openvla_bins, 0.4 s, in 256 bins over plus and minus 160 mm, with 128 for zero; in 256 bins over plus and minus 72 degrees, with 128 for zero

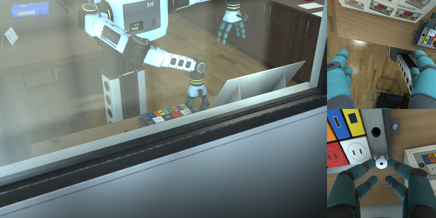R 157 8 1758, 5 90 44, 96 -16 21, 18, tips 18 -17 132, 19 17 132, -19 15 131, -19 -16 131. L 321 -339 1799, 3 86 51, -81 31 -50, 112, tips 19 66 131, 19 -66 131, -19 -66 131, -19 66 131. Base. Camera 966, -3 -86 -51

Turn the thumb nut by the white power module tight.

120 127 129 129 180 158 0 129 141 122 128 111 120 128 113 120 128 143 120 128 128 128 128 128 128 255 128 128 128 128 128 128 128 128 128 128 128 128 128 128 128
